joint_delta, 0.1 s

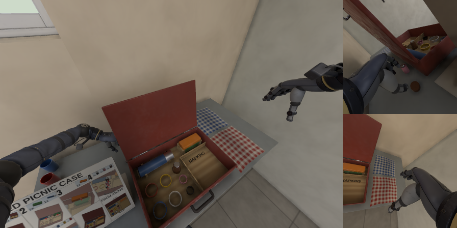R joints 39 71 2 116 75 -102 24, 449 -414 469, 0 0 -100, 100 0 0, 96, tips 15 -12 123, 21 106 124, 4 106 125, -13 107 122, -28 104 102. L joints 59 50 -83 58 144 -72 -96, 519 274 126, -14 -35 -93, -13 93 -34, 38, tips 15 -10 124, 15 -83 126, 6 -43 74, -10 -40 66, -21 -39 59. Torso joints 815. Base. Head -3 42. Camera 134 -4 733, 75 -4 -67, -5 -100 0

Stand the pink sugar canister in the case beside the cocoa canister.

Rt500500500 L499497500499499503500501t500501500i500500500m500500500r500500500l501500500 B500500500
